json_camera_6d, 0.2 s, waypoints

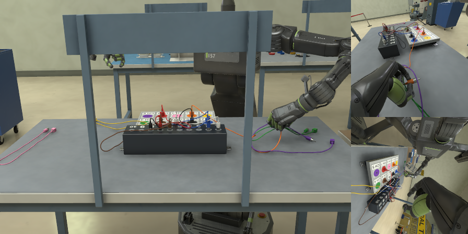R -252 -219 1536, 24 73 -64, 97 -11 23, 13, tips 15 27 124, 15 66 125, 6 43 74, -10 40 66, -22 39 59. L 391 41 1385, 0 68 74, 100 -3 3, 1, tips 17 -34 107, 18 -56 110, 7 -45 61, -10 -42 55, -22 -42 50. Base. Camera 530, -2 -95 -31
{"right": {"position": [-0.252, -0.219, 1.536], "rotation": [-0.100, 0.670, 0.736, 0.966, -0.111, 0.233], "gripper": 0.013, "thumb": [0.015, 0.027, 0.124], "index": [0.015, 0.066, 0.125], "middle": [0.006, 0.043, 0.074], "ring": [-0.010, 0.040, 0.066], "little": [-0.022, 0.039, 0.059]}, "left": {"position": [0.391, 0.041, 1.385], "rotation": [-0.045, -0.736, 0.675, 0.999, -0.034, 0.029], "gripper": 0.001, "thumb": [0.017, -0.034, 0.107], "index": [0.018, -0.056, 0.110], "middle": [0.007, -0.045, 0.061], "ring": [-0.010, -0.042, 0.055], "little": [-0.022, -0.042, 0.050]}, "base": [0.000, 0.000, 0.000]}

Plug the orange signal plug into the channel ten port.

{"right": {"position": [-0.252, -0.219, 1.536], "rotation": [-0.103, 0.666, 0.739, 0.967, -0.106, 0.230], "gripper": 0.013, "thumb": [0.015, 0.027, 0.125], "index": [0.015, 0.066, 0.125], "middle": [0.006, 0.044, 0.074], "ring": [-0.010, 0.040, 0.067], "little": [-0.022, 0.039, 0.059]}, "left": {"position": [0.362, -0.036, 1.412], "rotation": [-0.033, -0.737, 0.675, 0.999, -0.029, 0.017], "gripper": 0.000, "thumb": [0.021, -0.057, 0.091], "index": [0.024, -0.031, 0.089], "middle": [0.007, -0.046, 0.061], "ring": [-0.011, -0.044, 0.055], "little": [-0.022, -0.042, 0.051]}, "base": [0.000, 0.000, 0.000]}
